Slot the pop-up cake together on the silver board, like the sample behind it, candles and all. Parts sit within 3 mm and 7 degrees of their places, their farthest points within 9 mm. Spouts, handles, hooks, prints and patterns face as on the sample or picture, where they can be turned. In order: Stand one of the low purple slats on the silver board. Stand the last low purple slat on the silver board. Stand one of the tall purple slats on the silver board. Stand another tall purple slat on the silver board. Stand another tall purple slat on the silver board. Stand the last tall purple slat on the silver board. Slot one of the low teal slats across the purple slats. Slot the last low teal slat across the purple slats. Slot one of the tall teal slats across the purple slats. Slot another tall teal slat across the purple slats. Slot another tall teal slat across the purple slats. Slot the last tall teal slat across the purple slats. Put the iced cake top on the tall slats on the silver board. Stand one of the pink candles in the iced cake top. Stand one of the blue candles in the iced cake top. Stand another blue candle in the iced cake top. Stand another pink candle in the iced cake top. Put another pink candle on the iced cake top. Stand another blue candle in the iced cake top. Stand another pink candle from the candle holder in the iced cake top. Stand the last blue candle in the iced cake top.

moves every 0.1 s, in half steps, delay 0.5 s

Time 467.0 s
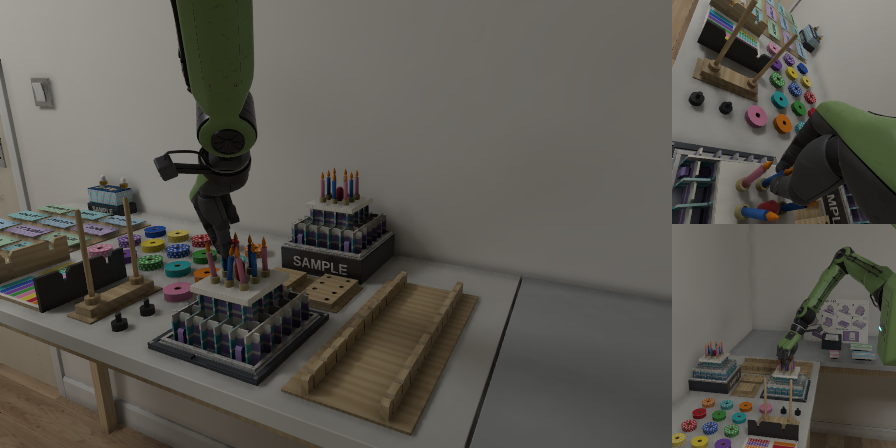C517 R457558411514598510446500584000t515537624i516556626m506544570r490540563e469454342

hold
hold
R498500500
hold
hold
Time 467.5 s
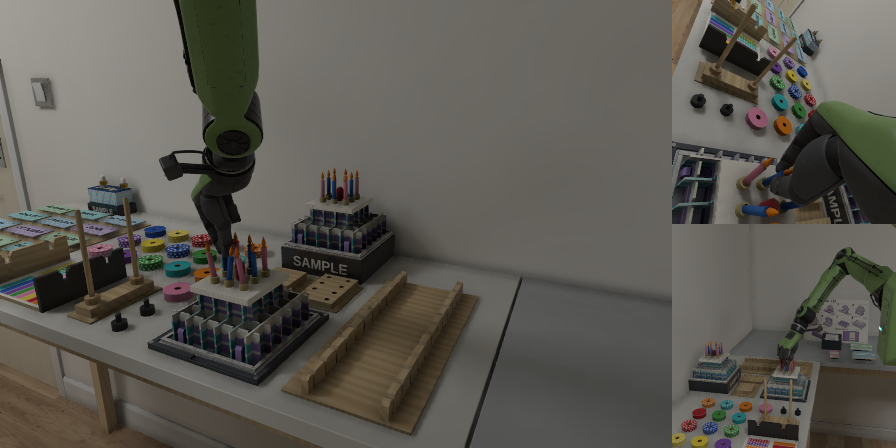C517 R458558410511599511444498583000t515537624i516556626m506544570r490541562e469455341

Rt500503499i500497499
Rt500501500i500499500
Rt500499500i500501500
Rt500498500i500502500
Rt500497500i499503500
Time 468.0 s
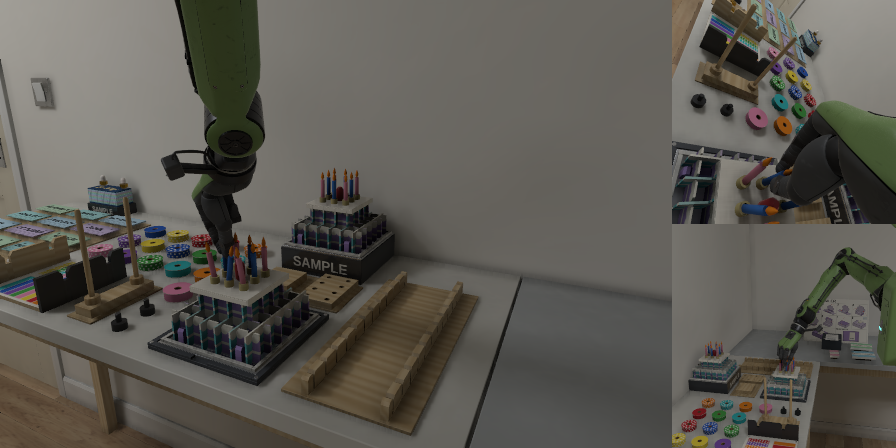C517 R458558410511599511444498583000t515537624i516556626m506544570r490541562e469455341

Rt500497500i499504500
Rm500500501r500500501
Rm500500502r500499503
Rm500500502
Ri500501500m500500502r500499502
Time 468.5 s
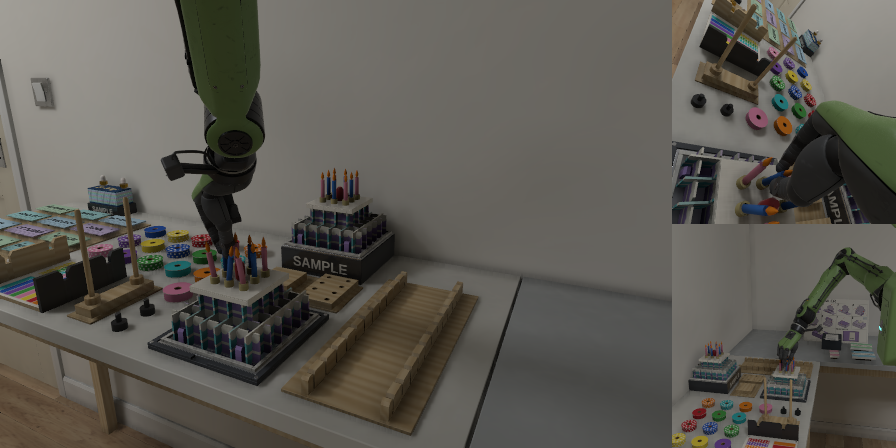C517 R458558410511599510444498583001t515535624i516558626m506544570r490541562e469455341

Rm500500502r500500501
Rm500500502r500500501
hold
hold
R500490500e500492498
R500474500e500476498
